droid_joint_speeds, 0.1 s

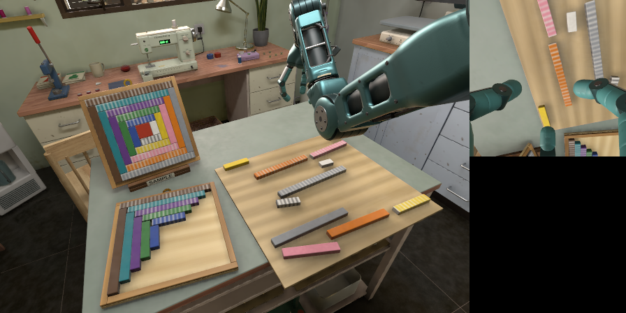R joints 28 40 94 -20 -99 -157, 517 -278 252, 0 1 -100, -49 87 1, 64, tips 0 -41 152, 35 20 153, -35 20 152. Torso joints 731. Base. Camera 73 330 583, 64 -48 -60, -64 -76 -7

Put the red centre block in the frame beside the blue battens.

[0.39, 0.32, -0.69, 0.01, 0.38, 0.14, 0.57, 0.000, 0.000, 0.000, 0.000, 0.000, 0.000, 0.000, 0.000, 0.000, 0.000, 0.000, 0.000, 0.00]
